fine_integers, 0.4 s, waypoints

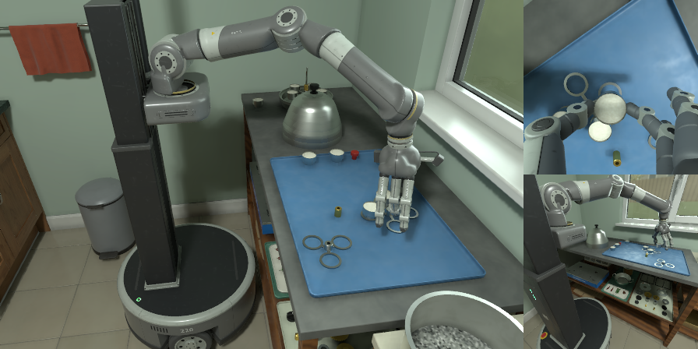R 656 -468 870, 12 -9 -99, -58 -81 0, 46, tips 0 -37 176, 30 96 176, 0 33 178, -30 95 176. Base. Camera 178 -1257 1508, 11 84 -54, 99 -14 -2
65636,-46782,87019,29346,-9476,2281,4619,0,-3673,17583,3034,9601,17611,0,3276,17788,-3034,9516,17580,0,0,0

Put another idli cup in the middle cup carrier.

66104,-47135,85565,29052,-10090,2521,3162,0,-2758,17413,3034,9561,17629,0,1706,17391,-3034,9489,17592,-5,0,4
